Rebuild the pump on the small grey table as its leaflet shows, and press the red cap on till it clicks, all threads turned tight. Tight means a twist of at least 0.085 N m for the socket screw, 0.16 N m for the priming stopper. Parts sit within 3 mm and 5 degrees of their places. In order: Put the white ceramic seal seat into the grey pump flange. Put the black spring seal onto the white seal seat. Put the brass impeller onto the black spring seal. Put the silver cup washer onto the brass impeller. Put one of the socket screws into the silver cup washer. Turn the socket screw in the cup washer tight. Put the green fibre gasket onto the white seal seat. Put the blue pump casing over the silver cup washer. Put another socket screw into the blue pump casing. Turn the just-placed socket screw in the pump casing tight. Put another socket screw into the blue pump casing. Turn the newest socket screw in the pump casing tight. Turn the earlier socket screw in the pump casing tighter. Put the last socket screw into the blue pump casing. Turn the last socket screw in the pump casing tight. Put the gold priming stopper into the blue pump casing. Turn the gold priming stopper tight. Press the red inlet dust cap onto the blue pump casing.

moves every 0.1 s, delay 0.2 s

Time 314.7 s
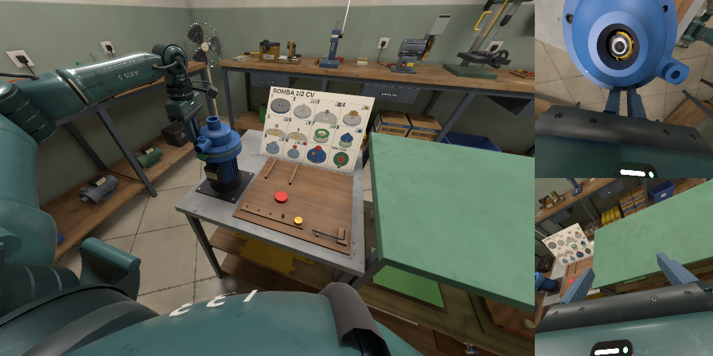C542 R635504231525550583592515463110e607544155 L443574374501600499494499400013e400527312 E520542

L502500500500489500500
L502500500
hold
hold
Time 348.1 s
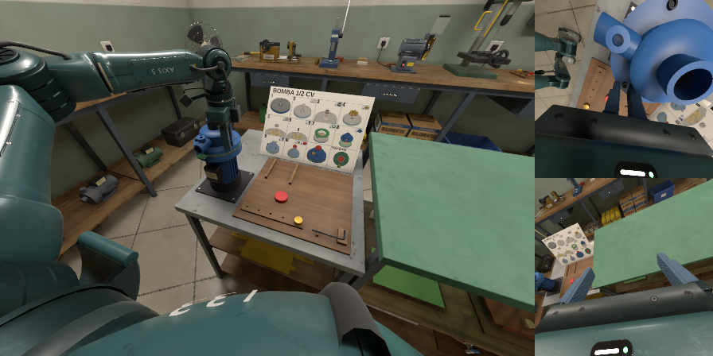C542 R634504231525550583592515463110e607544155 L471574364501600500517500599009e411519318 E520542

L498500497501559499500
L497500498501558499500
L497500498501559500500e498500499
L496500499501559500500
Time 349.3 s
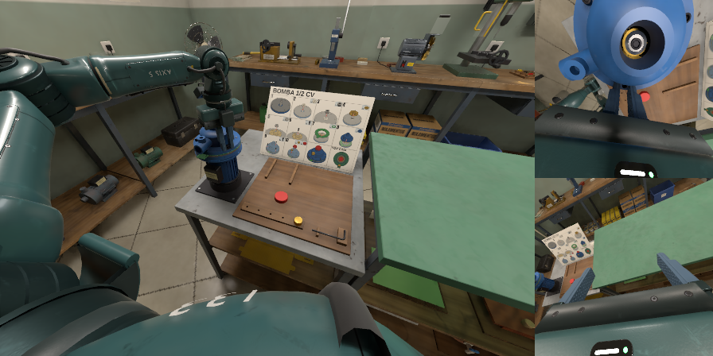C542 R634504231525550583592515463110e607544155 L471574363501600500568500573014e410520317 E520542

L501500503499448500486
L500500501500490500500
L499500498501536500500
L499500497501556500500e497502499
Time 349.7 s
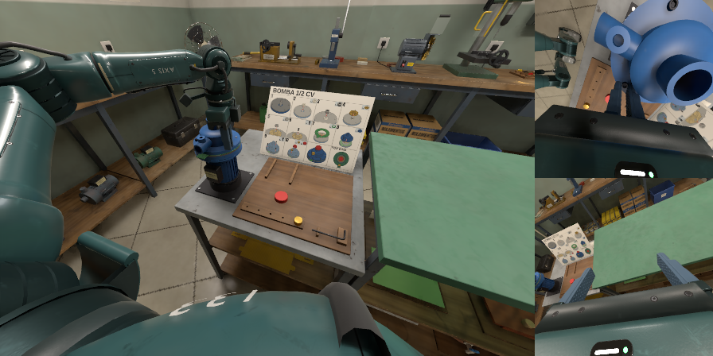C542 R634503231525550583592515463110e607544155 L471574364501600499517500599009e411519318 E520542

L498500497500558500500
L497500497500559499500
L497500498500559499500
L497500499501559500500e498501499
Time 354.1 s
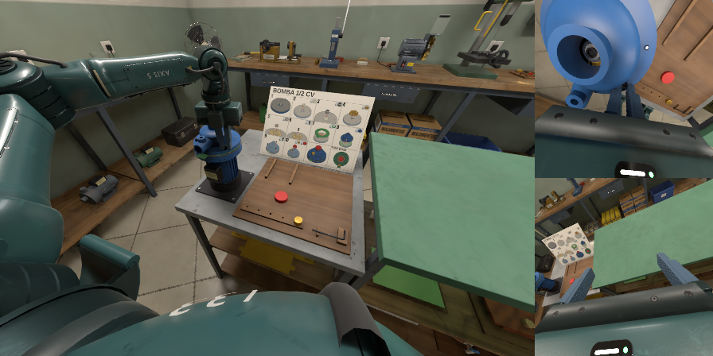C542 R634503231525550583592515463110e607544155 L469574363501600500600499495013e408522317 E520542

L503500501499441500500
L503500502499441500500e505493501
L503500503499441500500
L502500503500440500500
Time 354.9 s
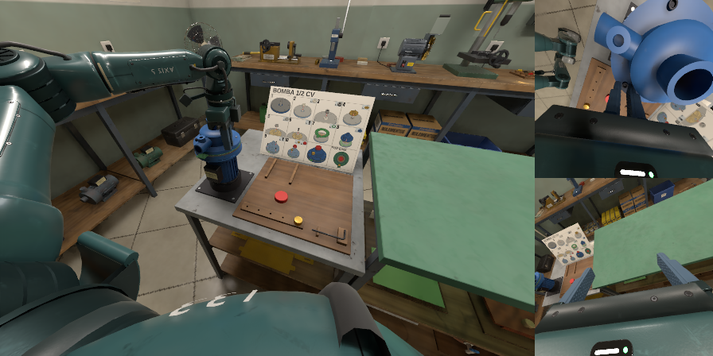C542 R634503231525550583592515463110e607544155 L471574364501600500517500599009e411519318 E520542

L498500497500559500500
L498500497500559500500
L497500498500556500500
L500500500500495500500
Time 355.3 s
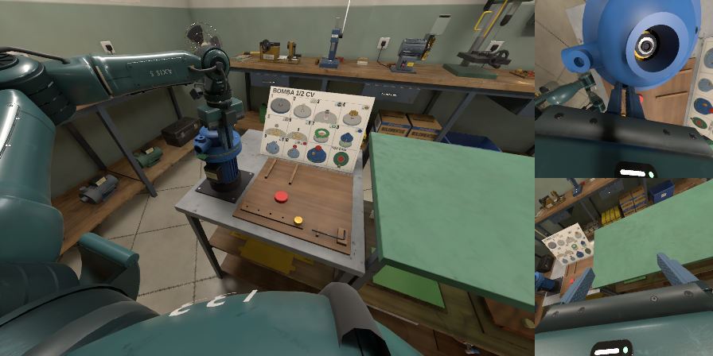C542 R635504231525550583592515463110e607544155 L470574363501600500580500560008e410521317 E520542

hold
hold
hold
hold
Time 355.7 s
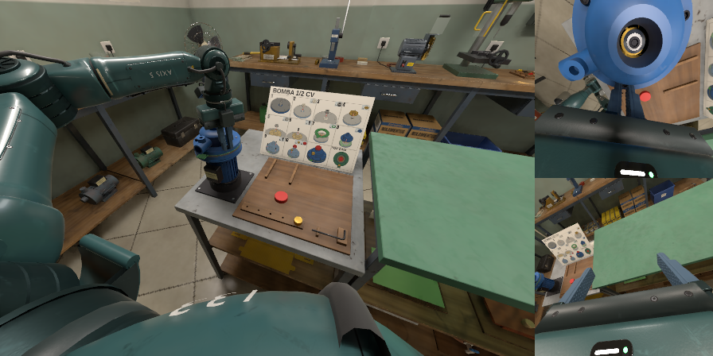C542 R634504231525550583592515463110e607544155 L470574363501600499584500554008e409522318 E520542

L500500500500500500510
L500500500500500500504
L500500500500499500500
L498499503500483500500
L496498506500464500487e501494499
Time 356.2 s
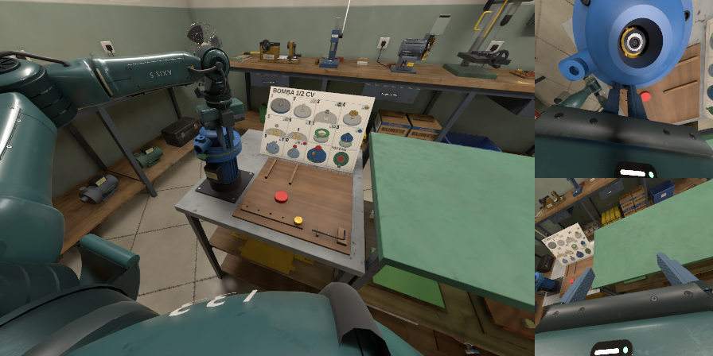C542 R634504231525550583592515463110e607544155 L470574363501600499584500555012e409522318 E520542

L497498505500469500500e501494499
Le499498499
L497499502501497500500
hold
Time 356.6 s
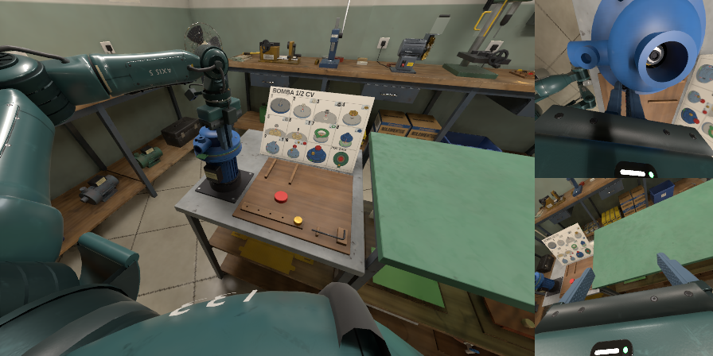C542 R635504231525550583592515463110e607544155 L470574364501600499558500582009e410521317 E520542

hold
L497499502501508501500
L498499502501514501500
L498499501501510501500
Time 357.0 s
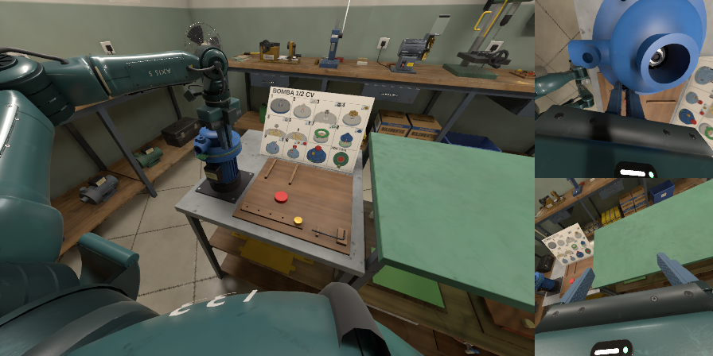C542 R634504231525550583592515463110e607544155 L470574364502600499561499579009e409521317 E520542

hold
hold
L498499501500501500500
hold
hold
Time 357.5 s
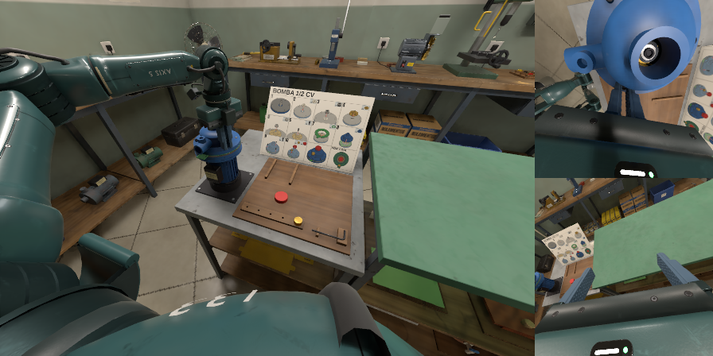C542 R634504231525550583592515463110e607544155 L470574364501600500567499574008e409521317 E520542

L498499501501508501500
L498499501501515501500
L498499501500511500500
L499499501500504500500
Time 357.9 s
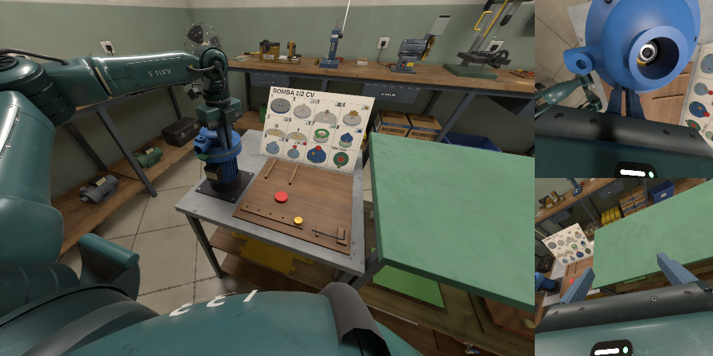C542 R634504231525550583592515463110e607544155 L470574364501600500573499568008e409521317 E520542

hold
hold
L499499501501509501500
L499499501501515500500
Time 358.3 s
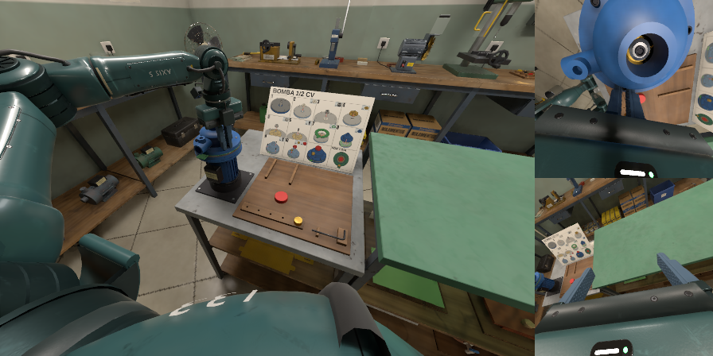C542 R634504231525550583592515463110e607544155 L470574364501600499577499564008e409521317 E520542

L499499501501511500500
hold
hold
L499499500500509500500
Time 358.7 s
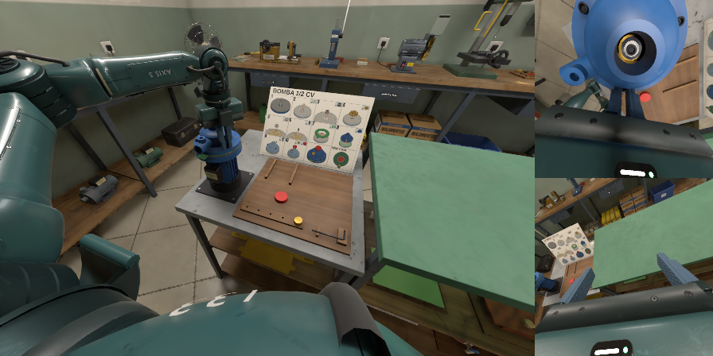C542 R634504231525550583592515463110e607544155 L469574364501600500585499552008e409522317 E520542

L499499500500515500500
L499499500500511500500
hold
hold
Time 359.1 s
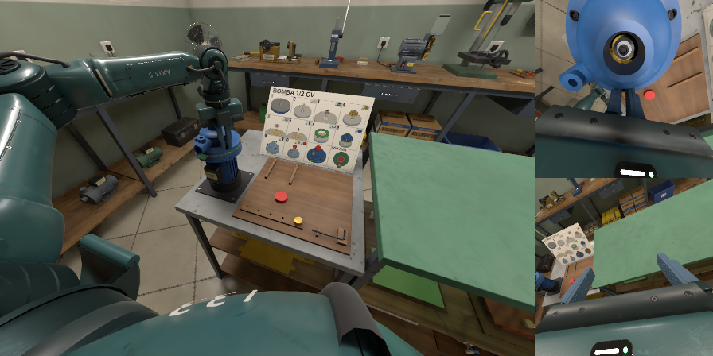C542 R634504231525550583592515463110e607544155 L469574364501600500592499540009e409522317 E520542

L499499500500500500510
L499499500500500500504
hold
hold
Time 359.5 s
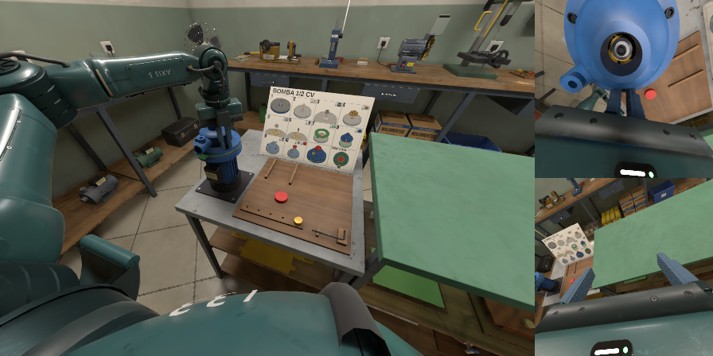C542 R635504231525550583592515463110e607544155 L469574364501600500592499539014e409522317 E520542

L501500500500498501500
L501500499500485501500
L501500499500473500487
L501500499500480500500
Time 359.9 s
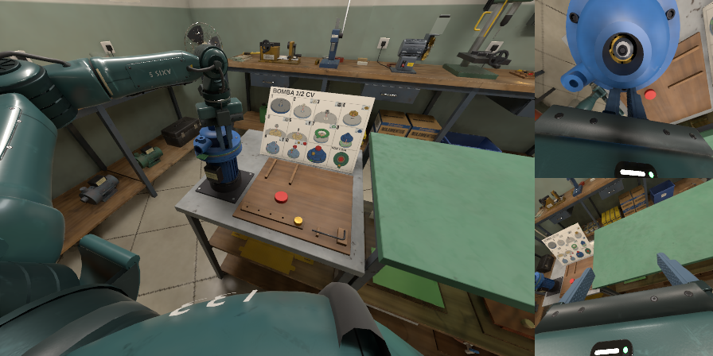C542 R634504231525550583592515463110e607544155 L469574364500600500588500548013e409522318 E520542

L500500499500493500500
hold
hold
hold
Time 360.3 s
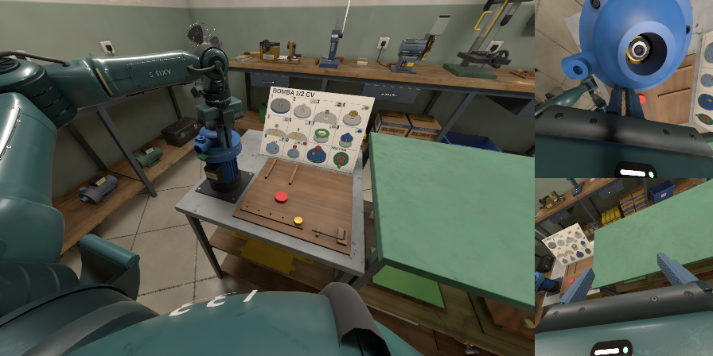C542 R634504231525550583592515463110e607544155 L470574364501600500578499563008e409522317 E520542

L500500500500506500500
L500500500500512500500
L500500500500509500500
hold
hold
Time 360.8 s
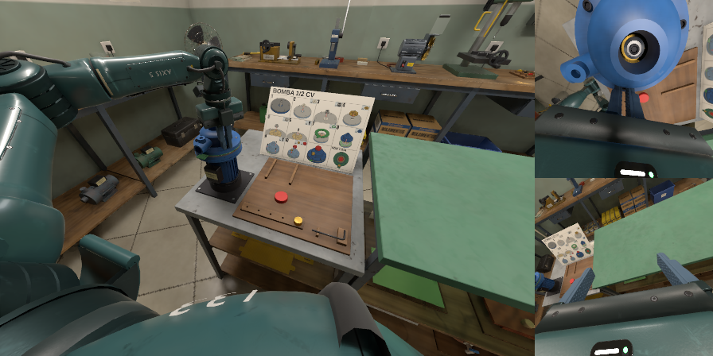C542 R634504231525550583592515463110e607544155 L470574364501600500584499555008e409522318 E520542

L500500500500501500510
L500500500500501500506
hold
hold
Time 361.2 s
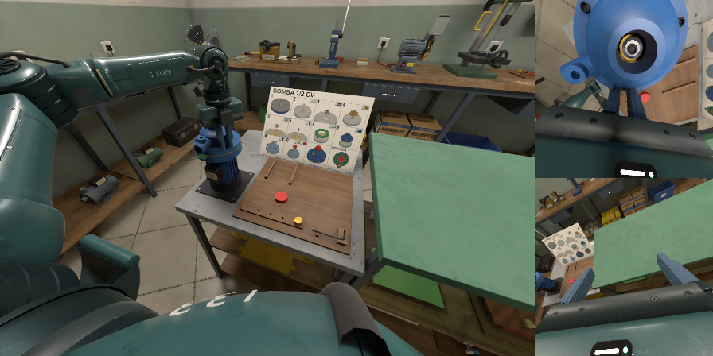C542 R635504231525550583592515463110e607544155 L470574364501600500584499554017e409522318 E520542

L500499499
L502495497500498500500
L503492495500496500500
hold
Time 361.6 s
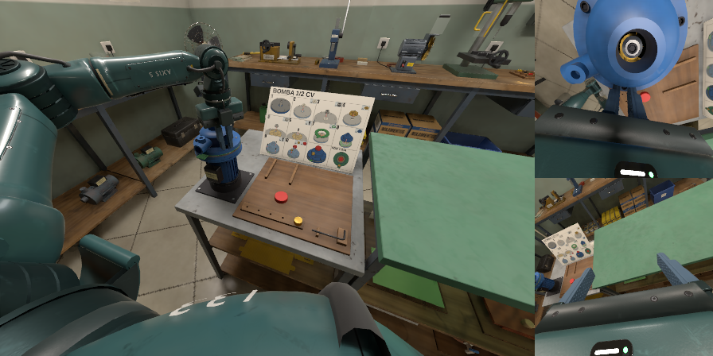C542 R634504231525550583592515463110e607544155 L470573363501600500584499555014e409522317 E520542

L501498499
hold
hold
L507496496e503495500
L515494491500501500503e507491501
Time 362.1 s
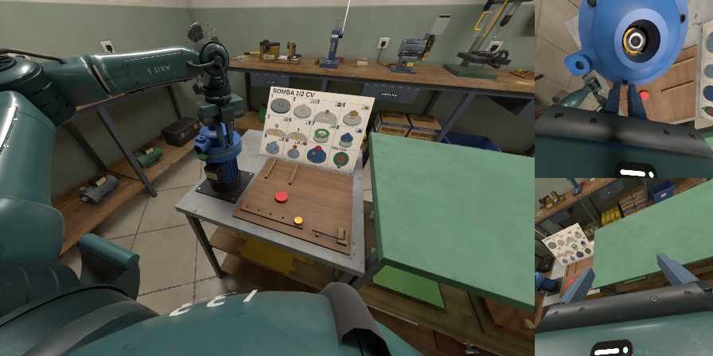C542 R634504231525550583592515463110e607544155 L470571363501600500583499557014e409521317 E520542

L525501483500506500500
L534512477500510500509
L540522474500513500500
L543528473500516500507
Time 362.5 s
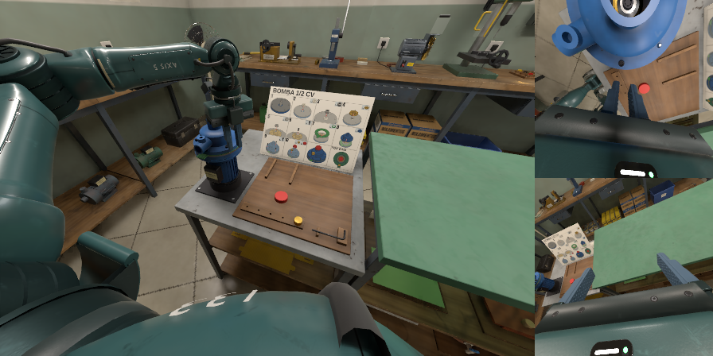C542 R634503231525550583592515463110e607544155 L481572356500600500587499550023e414519319 E520542

L543532472500519500500
L542533473500519500507
L540535473500519499500
L540538474500519499500e534511510
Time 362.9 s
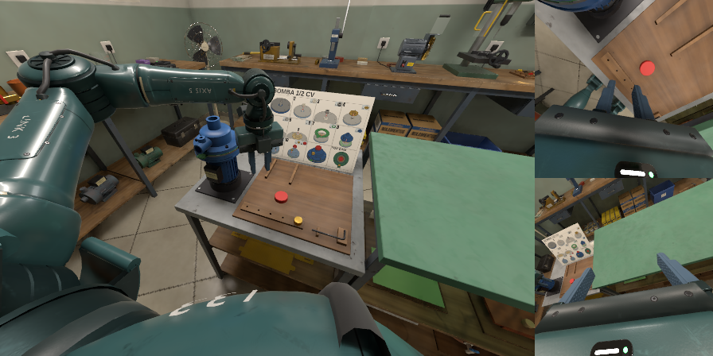C542 R634503231525550583592515463110e607544155 L500585343500600500597500525037e426523325 E520542

L537538476500518500500e537514509
L535538478500516500500e537518507
L530535481500512500500
L522528485500508499500
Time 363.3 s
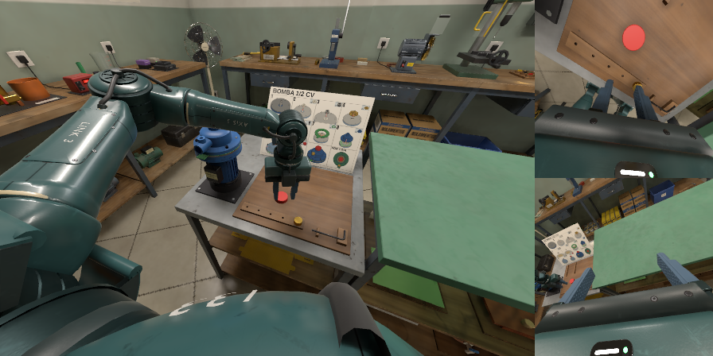C542 R635504231525550583592515463110e607544155 L517603332500600500600500497037e443530329 E520542

L514519490500505499500
L508512495
L504505498
hold
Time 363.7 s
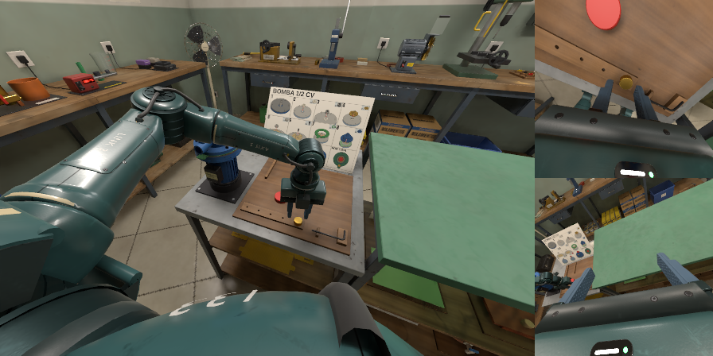C542 R634504231525550583592515463110e607544155 L524612327501600499599499489037e451535330 E520542

hold
hold
L500507501501499500500
L500514501
L500516500
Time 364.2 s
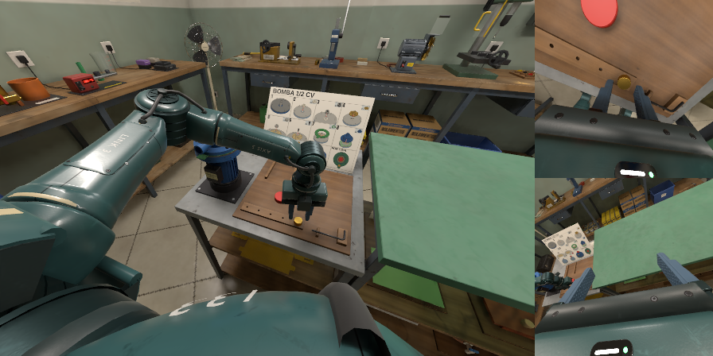C542 R635504231525550583592515463110e607544155 L524613327501600500599499489037e451536330 E520542

L500512500
hold
L500502500500500500463
L500500500
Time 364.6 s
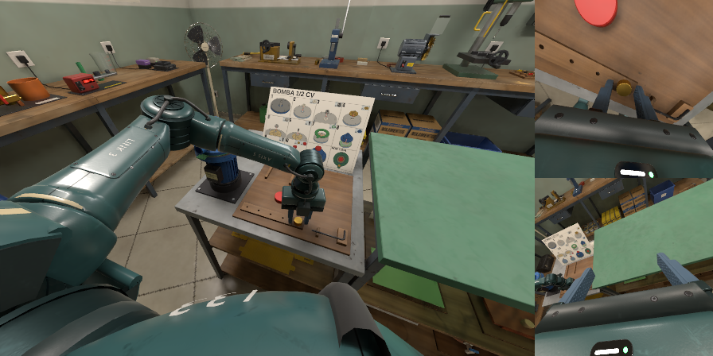C542 R634504231525550583592515463110e607544155 L524619327501600500599499490037e452538330 E520542

hold
hold
hold
hold
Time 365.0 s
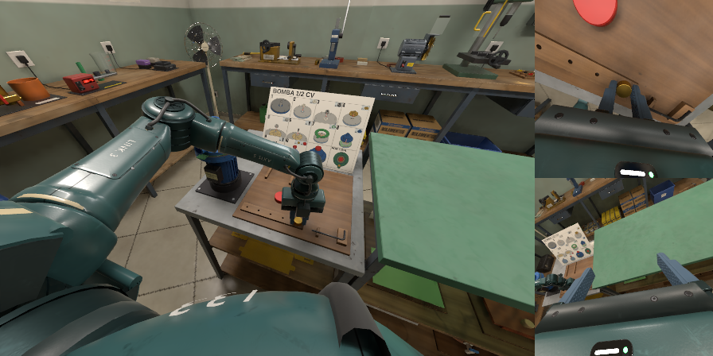C542 R634504231525550583592515463110e607544155 L524619327501600500599499490025e452538330 E520542

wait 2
L498490501
L495478502500499500500
L487467506500492500500
L481460509500483500500
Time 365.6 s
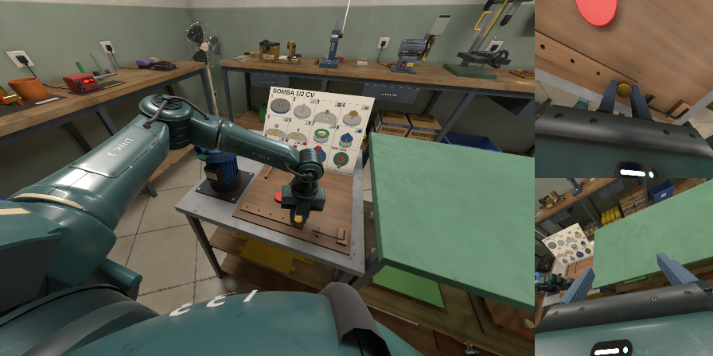C542 R635504231525550583592515463110e607544155 L523614328501600500600499490024e450536330 E520542

L473455512499474500500
L468454514499468500500e465475493
L465455516499464500500e464475490
L463457517499461500500e464479488
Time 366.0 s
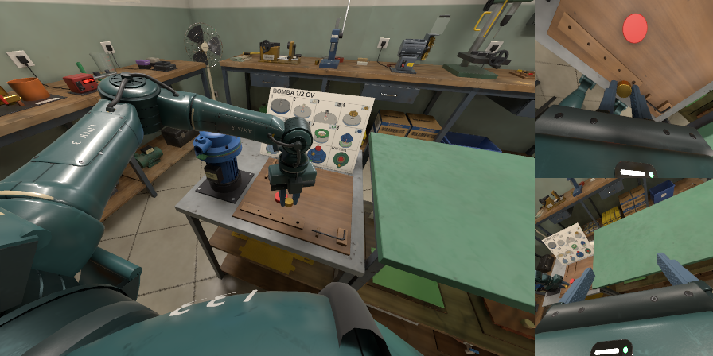C542 R634504231525550583592515463110e607544155 L512595333501600500596499526024e437526328 E520542

L461459518499458500500e464482486
L460461518500457500500
L459463519500458501500
L458464520499458501500
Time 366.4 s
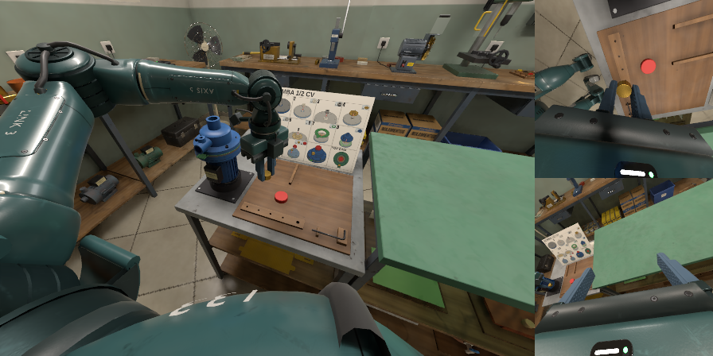C542 R634503231525550583592515463110e607544155 L495577341502600501563498578024e421517322 E520542

L457467521499459500500
L456470521499461500500
L453473522499463500500
L452478522500467501500
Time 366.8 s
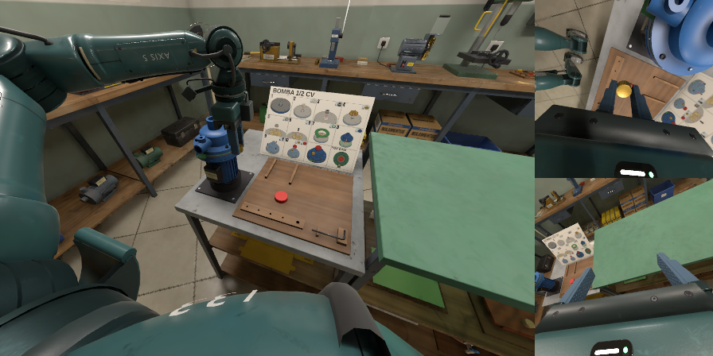C542 R634504231525550583592515463110e607544155 L476562350502600500505500600024e408515315 E520542

L457488520500473501500e484499488
L463497518500480500500
L475504512500489500500
L486507507500496501500
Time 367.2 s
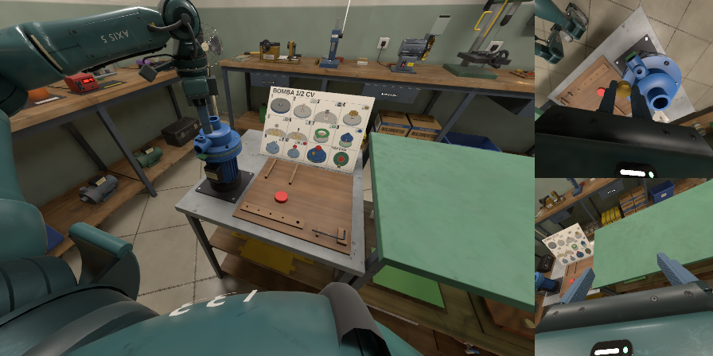C542 R635504231525550583592515463110e607544155 L459556358501600500466500594024e402515310 E520542

L494505503
hold
L500500500
hold
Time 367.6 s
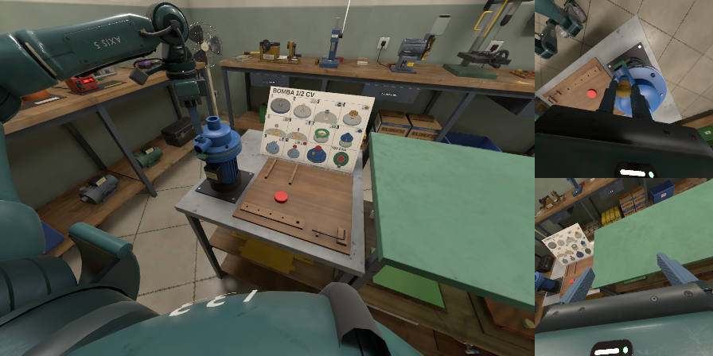C542 R634504231525550583592515463110e607544155 L453558361501600500460500592024e399517308 E520542

hold
L501501501
L501503502
L501504501
L501504500
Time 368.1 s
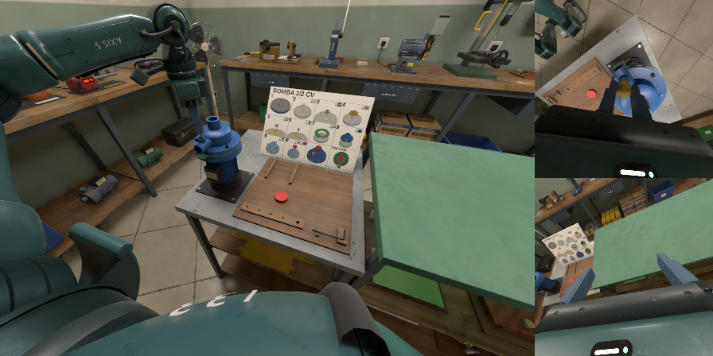C542 R634504231525550583592515463110e607544155 L453558361501600500460500592024e399517309 E520542

L500504500
L500504500
L500505500
L500505500
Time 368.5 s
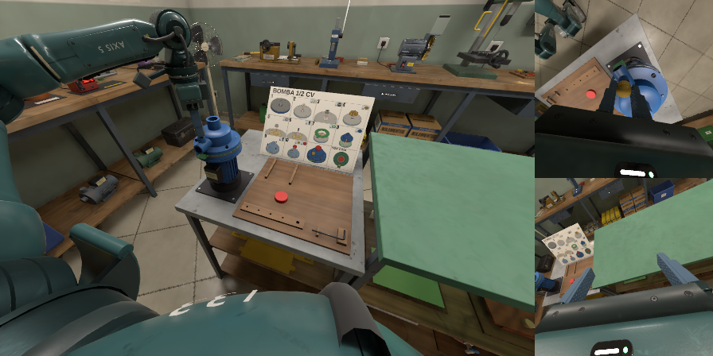C542 R634504231525550583592515463110e607544155 L453560361501600500460500592024e399517309 E520542

L500504500
L500504500
L500500500
hold
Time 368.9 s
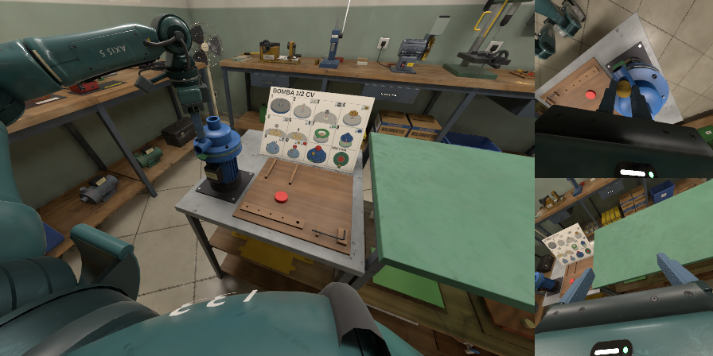C542 R635504231525550583592515463110e607544155 L453561361501600501460500592024e399518309 E520542

hold
hold
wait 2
L500500500500522500500
L500500500500545499500
